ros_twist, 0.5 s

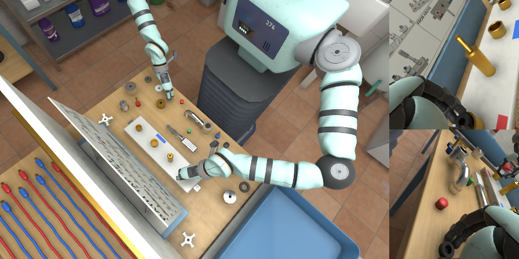R 316 -172 12, 0 0 -100, 43 90 0, 22, tips 13 23 104, 20 58 105, 5 58 105. L 515 154 64, -1 0 -100, -84 54 1, 13, tips 13 -25 104, 20 -51 106, 5 -50 105. Base. Camera 653 234 881, -32 -22 -92, -71 70 9

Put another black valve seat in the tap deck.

right_twist: {linear: {x: 0.000, y: -0.001, z: 0.002}, angular: {x: 0.00, y: 0.00, z: 0.02}}
right_gripper: {position: 0.016}
right_thumb: {thumb_x: 0.001, thumb_y: 0.025, thumb_z: 0.000}
right_index: {index_x: -0.001, index_y: -0.020, index_z: 0.001}
right_middle: {middle_x: 0.000, middle_y: -0.018, middle_z: -0.001}
left_twist: {linear: {x: 0.000, y: 0.000, z: 0.000}, angular: {x: 0.01, y: 0.00, z: 0.02}}
left_gripper: {position: 0.016}
left_thumb: {thumb_x: -0.003, thumb_y: 0.033, thumb_z: 0.010}
left_index: {index_x: 0.003, index_y: -0.018, index_z: 0.006}
left_middle: {middle_x: 0.001, middle_y: -0.017, middle_z: 0.005}
cmd_vel: {linear: {x: 0.000, y: 0.000}, angular: {z: 0.000}}
